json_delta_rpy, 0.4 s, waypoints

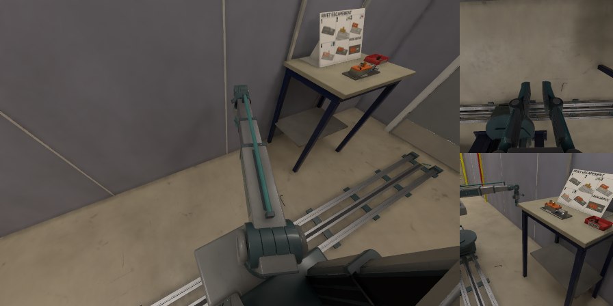R 714 -254 632, 0 0 -100, 0 -100 0, 19. Base. Camera 24 137 1289, 58 -27 -77, -43 -90 0

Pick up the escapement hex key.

{"arm": {"position": {"x": 0.0, "y": 0.0, "z": -44.1}}}
